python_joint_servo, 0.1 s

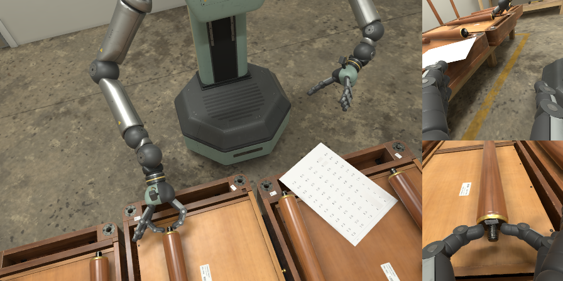R joints 9 44 -25 89 -4 -26 142, 678 -375 133, 86 1 -51, 0 -100 -2, 22, tips 0 -21 129, 23 99 132, 0 19 131, -23 96 135. L joints -40 48 11 101 -44 36 84, 344 287 138, 50 -83 -27, -86 -42 -29, 126, tips 0 76 145, 23 -74 147, 0 -74 147, -23 -74 147. Torso joints 394. Camera 1102 -247 1103, -59 6 -81, 24 96 -10
right.servo_j([0.153, 0.763, -0.441, 1.560, -0.076, -0.459, 2.479])
right.gripper.move(0.022)
right.move_thumb(0.000, -0.021, 0.129)
right.move_index(0.023, 0.099, 0.132)
right.move_middle(0.000, 0.019, 0.131)
right.move_ring(-0.023, 0.096, 0.135)
left.servo_j([-0.704, 0.838, 0.198, 1.771, -0.772, 0.630, 1.472])
left.gripper.move(0.126)
left.move_thumb(0.000, 0.076, 0.145)
left.move_index(0.023, -0.074, 0.147)
left.move_middle(0.000, -0.074, 0.147)
left.move_ring(-0.023, -0.074, 0.147)
torso.move(0.394)

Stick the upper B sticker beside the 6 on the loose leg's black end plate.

right.gripper.move(0.018)
right.move_thumb(0.000, -0.018, 0.129)
right.move_index(0.023, 0.103, 0.129)
right.move_middle(0.000, 0.015, 0.131)
right.move_ring(-0.023, 0.102, 0.129)
